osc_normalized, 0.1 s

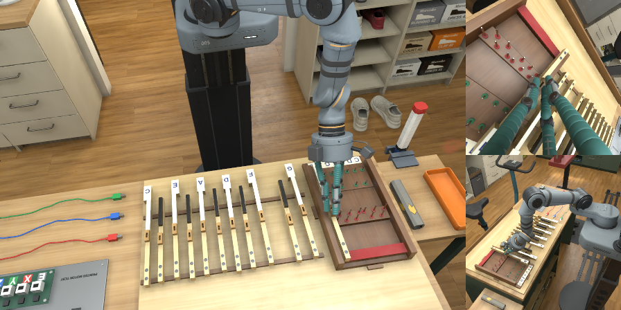R 601 248 89, 58 -4 -81, 81 2 58, 15. Camera 1039 -20 893, -64 3 -77, 13 99 -7

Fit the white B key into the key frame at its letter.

[0.000, 0.001, -0.007, -0.006, 0.006, 0.000, 0.82]
